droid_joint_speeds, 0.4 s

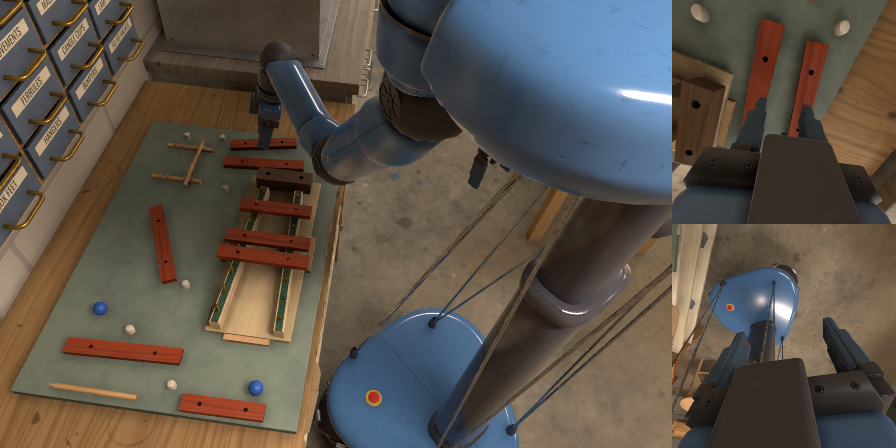R joints 4 -40 142 0 -102 1, 195 -223 97, 0 0 -100, -7 -100 0, 94. L joints -13 29 68 -11 -93 69, 619 133 79, 11 18 -98, 83 -56 -1, 43. Torso joints 740. Base. Camera -205 588 930, 47 -40 -79, -61 -79 4

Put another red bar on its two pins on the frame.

[-0.01, 0.00, 0.00, 0.00, 0.00, 0.00, 0.00, 0.00, 0.29, -0.60, 0.07, 0.28, 0.10, 0.55, 0.000, 0.000, 0.000, 0.000]
